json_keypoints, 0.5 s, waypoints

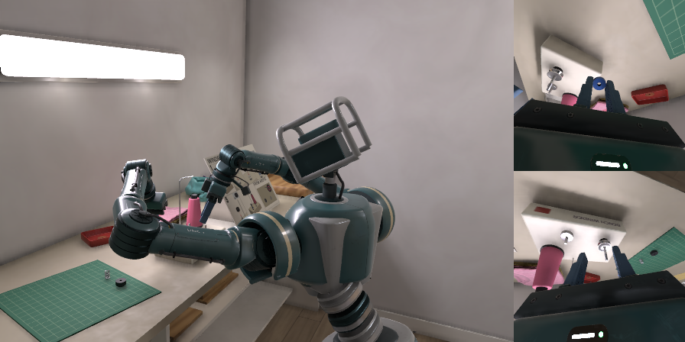R 379 168 133, 25 31 -92, -79 61 0, 46. L 435 320 116, 29 -31 -91, 73 68 0, 23. Base. Camera -648 864 553, 73 -65 -21, -66 -75 3
{"right": {"points": [350.0, 129.8, 243.2, 405.7, 147.3, 133.2, 353.1, 187.8, 133.1]}, "left": {"points": [399.9, 356.8, 224.4, 450.4, 334.2, 115.8, 418.8, 304.9, 115.7]}, "base": [0.0, 0.0, 0.000]}

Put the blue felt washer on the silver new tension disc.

{"right": {"points": [329.3, 56.2, 238.8, 390.6, 75.1, 133.2, 349.5, 116.9, 133.1]}, "left": {"points": [396.8, 340.6, 230.5, 444.2, 324.6, 119.5, 417.8, 294.1, 120.0]}, "base": [0.1, 0.2, -0.001]}
